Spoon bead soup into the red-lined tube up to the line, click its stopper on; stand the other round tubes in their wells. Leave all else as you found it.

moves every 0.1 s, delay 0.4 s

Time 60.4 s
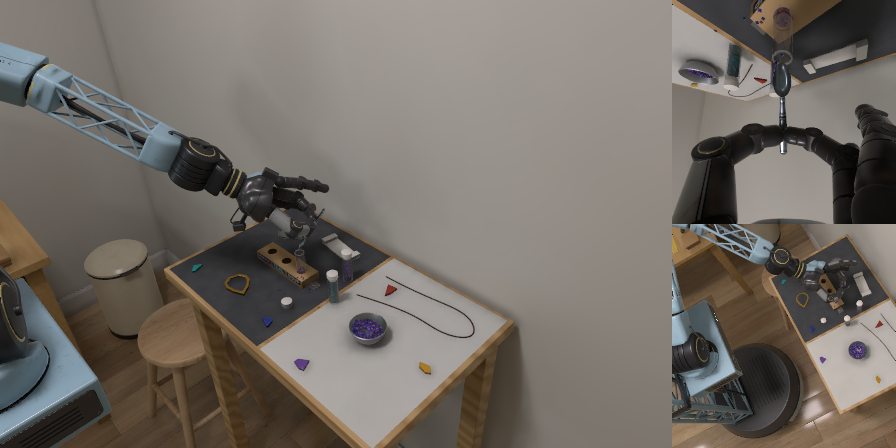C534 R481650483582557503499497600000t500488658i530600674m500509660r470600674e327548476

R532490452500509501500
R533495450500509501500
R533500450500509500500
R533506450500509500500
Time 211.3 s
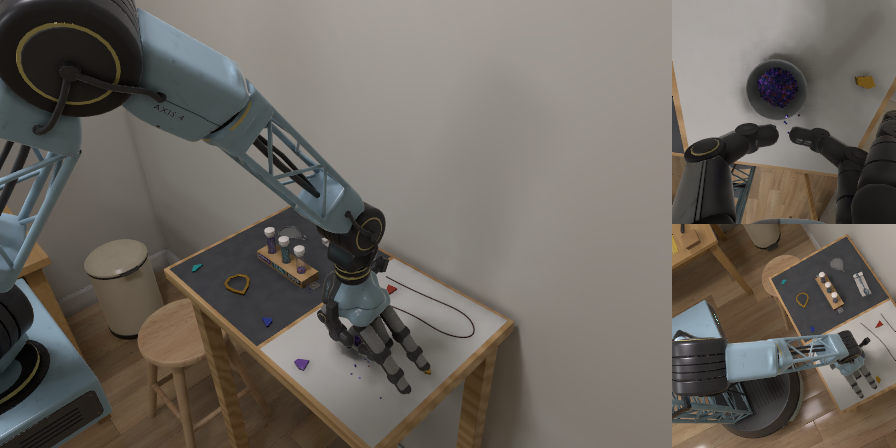C534 R500679417500600500577500437012t500481658i530625657m500517660r470625657e440523370

R500506500e503503502
R500505500e503503501
R500503500e502501501
Re501501500
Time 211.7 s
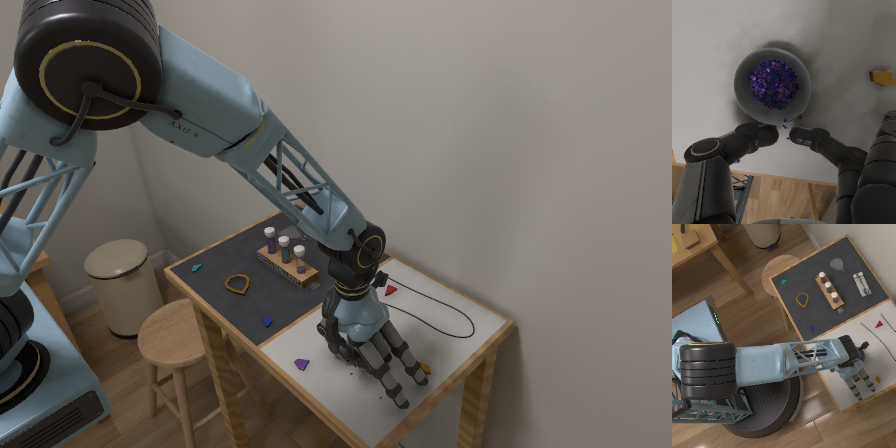C534 R500685416499600500577501436012t500481658i530625657m500517660r470625657e444526370

hold
R499500500
hold
Rt500502500m500498500
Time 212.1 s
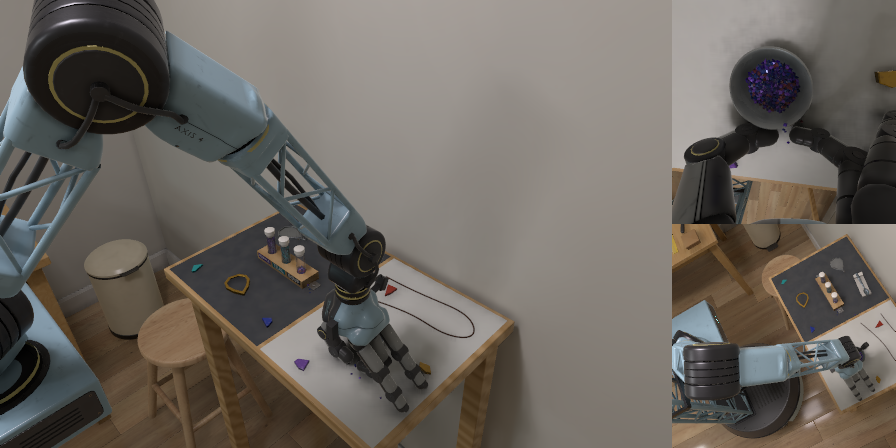C534 R500687416499600500577501436012t500481658i530625657m500517660r470625657e445527371

Rt500505500m500495500
Rm500495500
Rt500505500m500495500
Rt500504500m500495500
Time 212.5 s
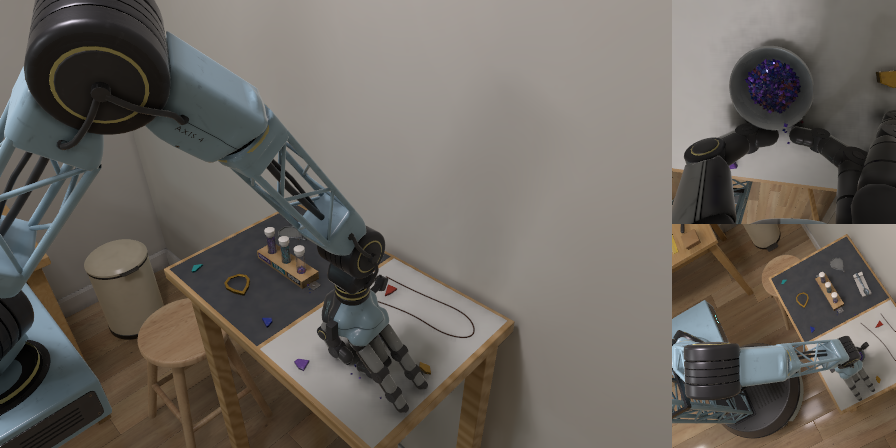C534 R500687416500600500577500436012t500481658i530625657m500517660r470625657e445527371

Rt500504500m500495500
Rt500504500m500495500
Rt500504500m500495500
Rt500505500m500494500
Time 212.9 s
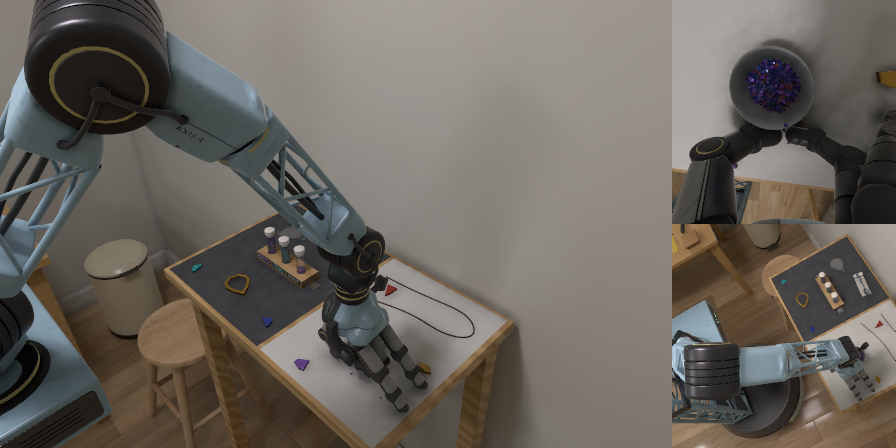C534 R500687416500600500577500436002t500486658i530625657m500511660r470625657e445527371

R500501500t500502498m500496498r500499501
Rt500504497i500496504m500493496r500494505
Ri500492507r500493506
Ri500491508r500493506
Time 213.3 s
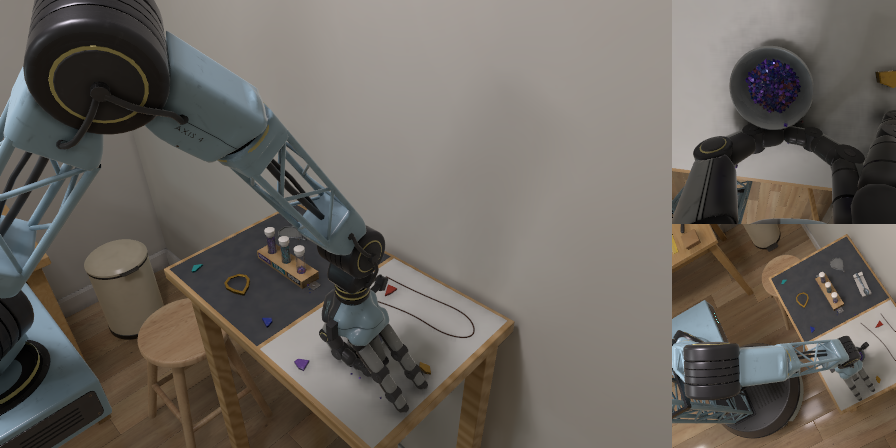C534 R500687416500600500577500436000t500489659i530625657m500508661r470625657e445527371

Ri500492507r500492506
R500501501500500500500i500492506r500492506
Ri500492506r500492506
Rr500492506
